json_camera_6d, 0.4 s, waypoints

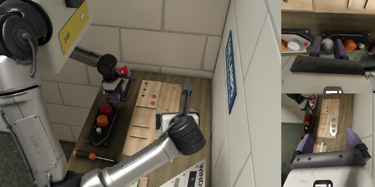R 104 69 831, -4 -18 98, 100 -4 3, 94. L -109 11 1283, 20 77 60, -33 63 -70, 38. Camera 1010, -1 -72 -70
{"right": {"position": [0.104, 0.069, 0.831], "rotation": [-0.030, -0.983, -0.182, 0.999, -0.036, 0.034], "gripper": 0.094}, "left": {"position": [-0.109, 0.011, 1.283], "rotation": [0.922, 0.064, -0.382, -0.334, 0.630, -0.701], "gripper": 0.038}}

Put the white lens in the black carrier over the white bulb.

{"right": {"position": [0.104, 0.069, 0.832], "rotation": [-0.030, -0.983, -0.183, 0.999, -0.037, 0.033], "gripper": 0.094}, "left": {"position": [-0.147, 0.057, 1.220], "rotation": [0.680, 0.237, -0.694, -0.710, 0.447, -0.544], "gripper": 0.000}}
